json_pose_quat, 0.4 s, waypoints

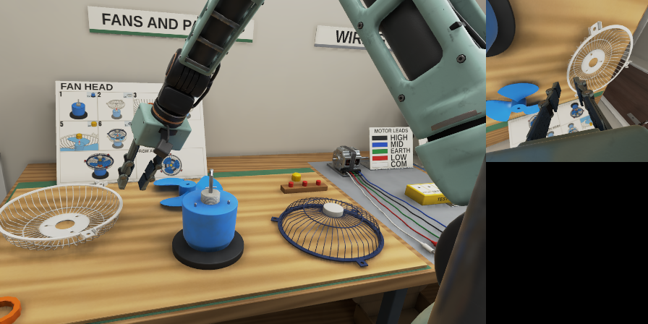R 547 396 122, 27 42 -87, -47 85 26, 34. Base. Camera -163 246 447, 93 -11 -36, -9 -99 7
{"arm": {"position": [0.547, 0.396, 0.122], "rotation": [0.186, -0.212, 0.942, 0.180], "gripper": 0.034}, "base": [0.000, 0.000, 0.000]}

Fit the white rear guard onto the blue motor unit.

{"arm": {"position": [0.575, 0.422, 0.082], "rotation": [0.196, -0.164, 0.942, 0.216]}}
